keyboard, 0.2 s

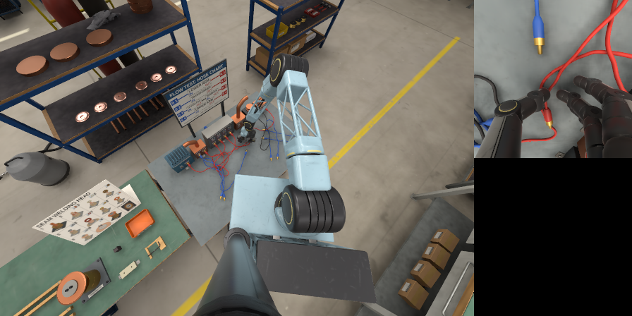R 87 1157 639, 0 100 1, -93 0 38, 11, tips 0 -17 175, 30 46 178, 0 16 178, -30 47 179. Base. Head 5 68. Camera 1182, 0 92 38, 100 0 0

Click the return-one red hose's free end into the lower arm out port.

> d11 w6 q2 z2
